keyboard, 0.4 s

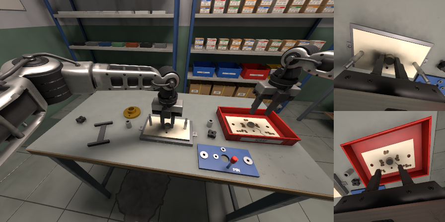R 384 298 349, 0 100 0, 99 0 -13, 48. L 3 353 328, 0 100 0, 99 0 -15, 28. Base. Head 1 40. Camera 399, 0 64 76, 100 0 0

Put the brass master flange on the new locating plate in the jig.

R> a72 f16 w5 x5 L> a1 r5 z22
